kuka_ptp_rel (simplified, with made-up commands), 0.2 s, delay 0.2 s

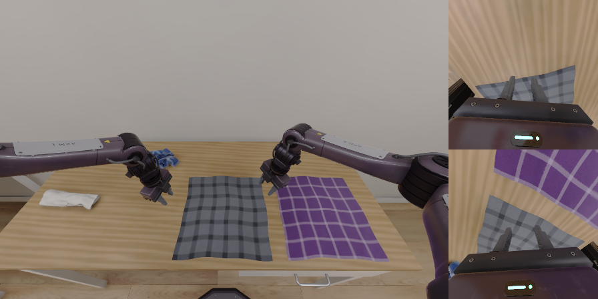R joints 78 40 -95 82 -70 0 11, 526 -178 916, -1 17 -99, -86 -50 -8, 49. L joints 100 47 -126 99 -54 7 31, 475 228 922, 0 -14 -99, 94 -34 4, 34. Torso joints 820. Base. Head 0 45. Camera 140 0 1533, 70 0 -71, 0 -100 0

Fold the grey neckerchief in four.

R: PTP_REL {A1 0.87, A2 -3.74, A3 -1.69, A4 -4.89, A5 -0.39, A6 0.95, A7 -6.23}
R: GRIP(46.3)
L: PTP_REL {A1 -0.93, A2 -4.73, A3 -0.33, A4 -5.09, A5 0.30, A6 2.06, A7 -5.74}
